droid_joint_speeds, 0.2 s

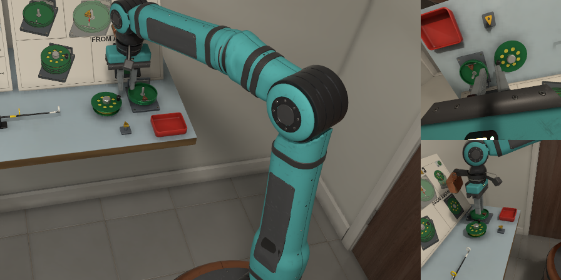R joints -47 4 104 0 72 23, 490 455 82, -1 0 -100, -39 92 0, 21. Camera -626 282 1030, 71 -6 -70, 8 -98 16

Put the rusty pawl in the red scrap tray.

[0.21, -0.05, 0.16, 0.00, -0.11, -0.21, 0.81]
